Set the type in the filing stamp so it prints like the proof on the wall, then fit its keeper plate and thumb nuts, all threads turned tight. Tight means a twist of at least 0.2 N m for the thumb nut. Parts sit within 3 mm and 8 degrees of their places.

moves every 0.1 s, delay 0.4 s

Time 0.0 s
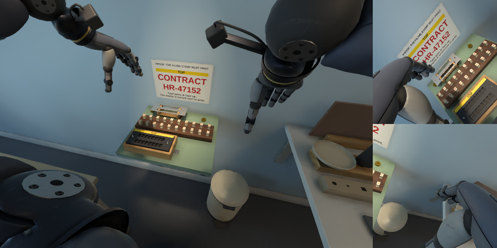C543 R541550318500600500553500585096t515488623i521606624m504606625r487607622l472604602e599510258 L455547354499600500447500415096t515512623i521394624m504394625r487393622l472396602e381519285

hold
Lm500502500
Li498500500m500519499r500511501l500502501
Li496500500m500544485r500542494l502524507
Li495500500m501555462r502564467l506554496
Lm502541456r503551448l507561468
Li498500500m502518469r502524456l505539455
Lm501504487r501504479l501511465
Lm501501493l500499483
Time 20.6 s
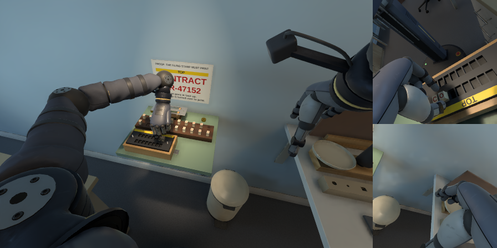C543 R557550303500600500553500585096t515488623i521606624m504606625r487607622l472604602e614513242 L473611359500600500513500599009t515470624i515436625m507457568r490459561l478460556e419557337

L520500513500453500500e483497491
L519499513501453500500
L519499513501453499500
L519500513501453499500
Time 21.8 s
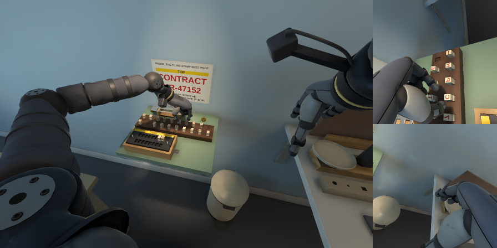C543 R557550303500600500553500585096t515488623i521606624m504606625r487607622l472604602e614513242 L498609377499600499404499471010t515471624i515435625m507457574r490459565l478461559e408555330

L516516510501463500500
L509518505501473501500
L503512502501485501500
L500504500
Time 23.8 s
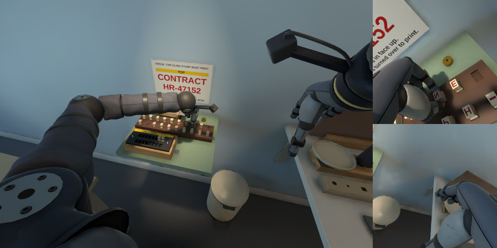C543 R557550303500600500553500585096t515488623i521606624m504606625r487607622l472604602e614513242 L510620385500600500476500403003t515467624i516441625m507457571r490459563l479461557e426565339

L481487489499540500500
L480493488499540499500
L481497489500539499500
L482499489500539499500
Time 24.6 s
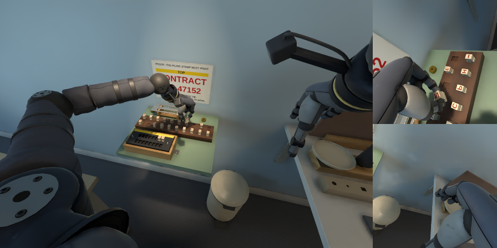C543 R557551303500600500553500585096t515488623i521606624m504606625r487607622l472604602e614513242 L500608379499600500411499455003t515467625i516441626m507456567r490459560l479459554e409557331

L482501488499542500500e514503509
L482501488499542500500e516501510
L482500488499542500500e517502510
L480500487500542501500e515501509
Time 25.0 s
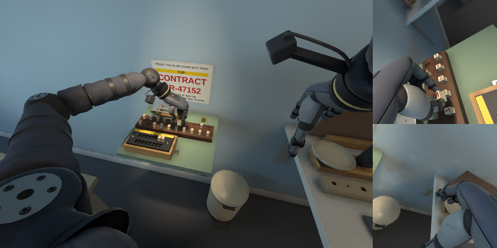C543 R557551303500600500553500585096t515488623i521606624m504606625r487607622l472604602e614513242 L492608374500600500401500514003t515467625i516441626m507456567r490459560l479459554e408558330

L479500487500542501500e514501508
L479500486499542501500t502493498e511499506
L477501485499542501500
L477502486500539501500
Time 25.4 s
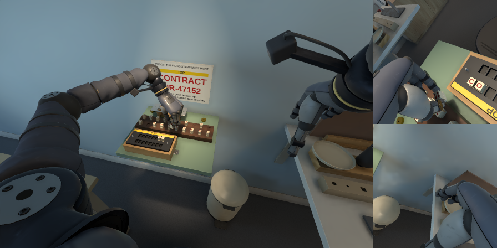C543 R557551303500600500553500585096t515488623i521606624m504606625r487607622l472604602e614513242 L484608369501600500429500571003t515467625i516441626m507456567r490459560l479459554e414559334

L479504486500535502500e498490500
L484510490500524502500e499487501
L492515496500512501500e502495502
L498513499
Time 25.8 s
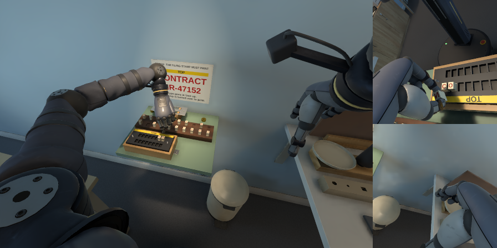C543 R557550303500600500553500585096t515488623i521606624m504606625r487607622l472604602e614513242 L474607363501600500485500599003t515466625i516441626m507456567r490459560l479459554e418559336

L500505500499501501500
hold
L500500499500500500500
hold
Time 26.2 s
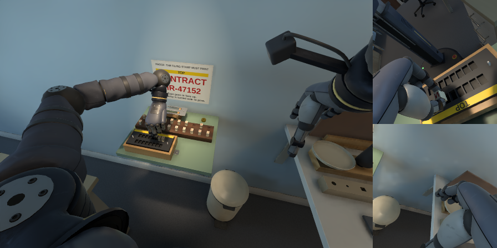C543 R557551303500600500553500585096t515488623i521606624m504606625r487607622l472604602e614513242 L468612359500600500523500597003t516466625i516441626m507456567r490459560l479459554e417556336

hold
hold
L501500500500501500500
L501501500500502500500
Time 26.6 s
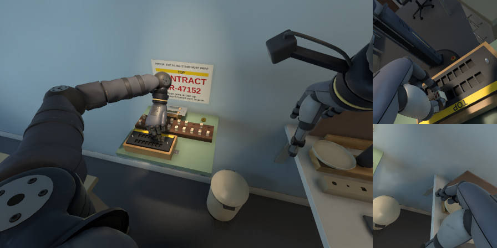C543 R557550303500600500553500585096t515488623i521606624m504606625r487607622l472604602e614513242 L468613359500600500524500597003t516466625i516441626m507456567r490459560l479459554e417556336

L500503500
L500505500
L500506500
L500505500
L500503500
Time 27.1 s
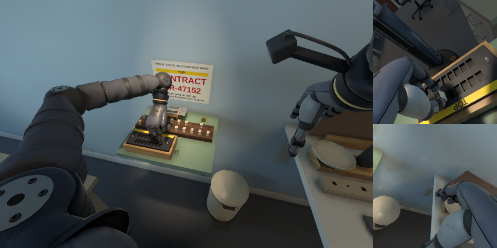C543 R557550303500600500553500585096t515488623i521606624m504606625r487607622l472604602e614513242 L468613359500600500525500597003t516466625i516441626m507456567r490459560l479459554e418556336

hold
hold
Lt500495499i501506498
L500501500t500498499i500502499
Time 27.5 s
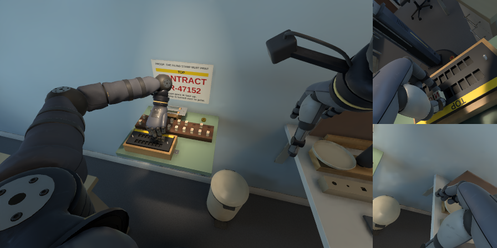C543 R557551303500600500553500585096t515488623i521606624m504606625r487607622l472604602e614513242 L468616359500600500525500597003t516466625i516441626m507456567r490459560l479459554e418557336

Lt500501500i500499500
L500499500t500502500i500498500
L500498500t500503500i499496500
L501495500500499500500t500504500i499496500
L501488500500494500500t500504500i499494500m500500502r500500502l500500502
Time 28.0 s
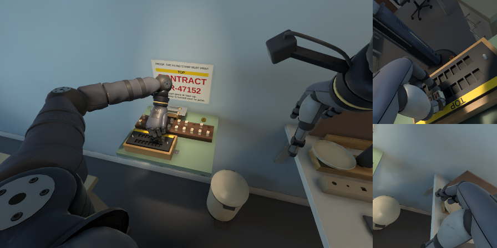C543 R557551303500600500553500585096t515488623i521606624m504606625r487607622l472604602e614513242 L468616359500600500525500597004t515467625i516441626m507456567r490459560l479459554e418557336

L503483502500488500500t500501500i500496500m500499503r500500503
L510487508500476500500i500498500m499499504r500500503
L516493515500464500500m499500502l500500502
L519498517500457500500m500500502r500500502
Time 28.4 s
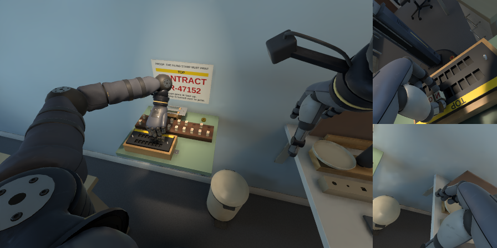C543 R557551303500600500553500585096t515488623i521606624m504606625r487607622l472604602e614513242 L468615359500600500525500597009t515470625i515438626m507456567r490459560l479459554e418557336

L519500517500454500500m500500502r500500502e491499495
L518500515501453500500l500501501e485495492
L517499514501452500500m500500502r500501501
L516499514500452499500r500501501
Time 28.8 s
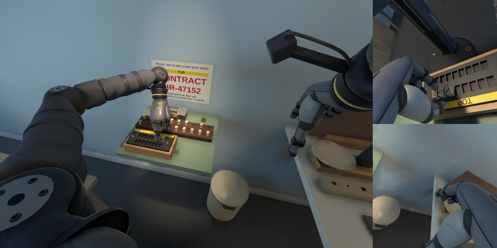C543 R557550303500600500553500585096t515488623i521606624m504606625r487607622l472604602e614513242 L472610363500600500489500599012t515472625i515434626m506455570r490459563l478459556e417556336

L516500515501453499500m500501501r500501501l501500501
L516500514501453500500m500501501l501500501
L516500513501453500500r500500501
L515500512501456499500m500501501l500501501e490493493
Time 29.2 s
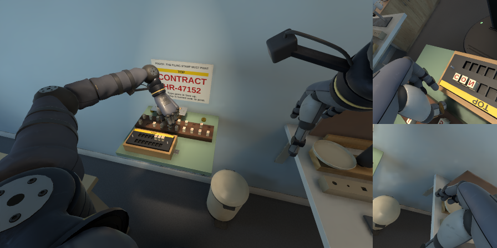C543 R557550303500600500553500585096t515488623i521606624m504606625r487607622l472604602e614513242 L481609370499600500426499568012t515471625i515434626m506455572r490459565l478460558e412555333

L514499512501460499500
L514500511501462499500
L515501511501463500500
L515501512501463500500
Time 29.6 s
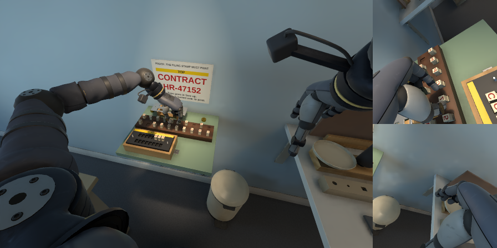C543 R557550303500600500553500585096t515488623i521606624m504606625r487607622l472604602e614513242 L488609376499600499400499502011t515471625i515434626m506456574r490460566l479460559e405554329

L516504513501461500500e519514512
L517509513501459501500
L513515510501463501500
L508518507501471500500
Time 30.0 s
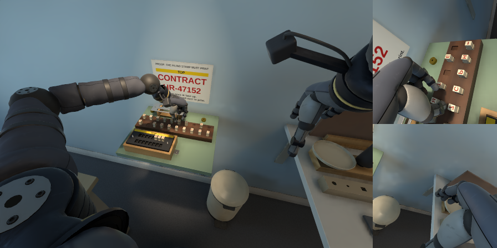C543 R557551303500600500553500585096t515488623i521606624m504606625r487607622l472604602e614513242 L494610381500600499416499445011t515471625i515434626m506457574r490460566l478461560e405553329

L503514503501482500500
L501505500
hold
hold
